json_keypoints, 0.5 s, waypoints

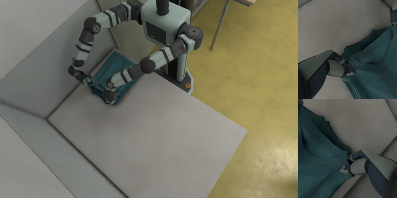R 556 -276 73, -65 3 -76, 76 1 -65, 2, tips 15 28 107, 20 44 106, 4 42 106, -11 40 103. L 550 -90 71, -61 -37 -70, -75 -1 66, 3, tips 12 -28 106, 16 -43 106, 3 -43 106, -11 -40 103. Base. Camera 698 488 1154, -23 -30 -93, -60 79 -11
{"right": {"points": [633.0, -279.8, 164.6, 547.0, -276.0, 80.2, 564.1, -275.8, 65.8], "thumb": [15.1, 28.2, 106.9], "index": [20.1, 44.4, 106.0], "middle": [3.5, 41.9, 106.1], "ring": [-10.8, 39.6, 103.0]}, "left": {"points": [623.1, -45.6, 155.0, 541.6, -90.4, 78.4, 558.7, -90.3, 63.5], "thumb": [11.6, -27.5, 106.2], "index": [15.8, -43.1, 105.7], "middle": [3.0, -42.7, 105.9], "ring": [-11.2, -39.7, 103.1]}, "base": [0.0, 0.0, 0.000]}

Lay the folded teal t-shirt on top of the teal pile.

{"right": {"points": [642.2, -279.0, 149.3, 555.2, -275.3, 66.2, 570.1, -275.2, 52.9], "thumb": [14.3, 56.1, 96.6], "index": [16.7, 32.1, 100.7], "middle": [4.0, 34.9, 102.5], "ring": [-10.5, 38.4, 102.4]}, "left": {"points": [632.1, -45.5, 140.3, 550.1, -90.2, 64.3, 564.9, -90.2, 50.9], "thumb": [15.3, -53.2, 97.1], "index": [16.5, -29.4, 100.0], "middle": [3.7, -36.3, 102.5], "ring": [-10.7, -38.0, 102.4]}, "base": [0.2, 0.0, 0.000]}
